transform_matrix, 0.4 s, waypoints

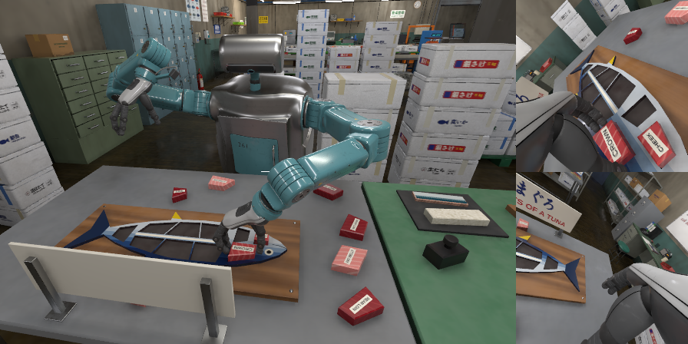R 460 -253 239, 0 0 -100, 94 -35 0, 96, tips 15 -12 123, 21 106 124, 4 106 125. L 635 162 46, 0 0 -100, -22 98 0, 61, tips 15 -6 124, 21 -82 126, 4 -82 126. Base. Camera 1042 372 492, -81 -33 -48, -37 93 -2
right matrix: 0.349 0.937 -0.002 0.460 0.937 -0.349 0.003 -0.253 0.002 -0.002 -1.000 0.239; gripper: 0.096; thumb: 0.015 -0.012 0.123; index: 0.021 0.106 0.124; middle: 0.004 0.106 0.125
left matrix: -0.976 -0.217 -0.005 0.635 -0.217 0.976 -0.003 0.162 0.005 -0.002 -1.000 0.046; gripper: 0.061; thumb: 0.015 -0.006 0.124; index: 0.021 -0.082 0.126; middle: 0.004 -0.082 0.126
base: 0.000 0.000 0.000

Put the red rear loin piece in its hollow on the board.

right matrix: 0.350 0.937 -0.001 0.460 0.937 -0.350 0.003 -0.253 0.002 -0.002 -1.000 0.239
left matrix: -0.849 -0.528 -0.003 0.640 -0.528 0.849 -0.003 0.205 0.004 -0.001 -1.000 0.085; gripper: 0.064; thumb: 0.015 -0.007 0.124; index: 0.021 -0.086 0.126; middle: 0.004 -0.086 0.126
